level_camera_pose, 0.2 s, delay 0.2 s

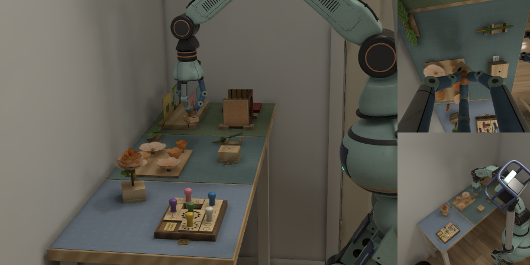R -51 551 1908, 1 100 1, 67 0 -74, 13, tips 0 -13 146, 13 8 145, -12 7 146. Base. Camera 1502, -1 32 95, 100 4 0
R487638727501600501567500426013t500500500i500500500m500500500 B500500500

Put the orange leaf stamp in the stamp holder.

R485638702501600500580499441000t500516491i479488486m522487485
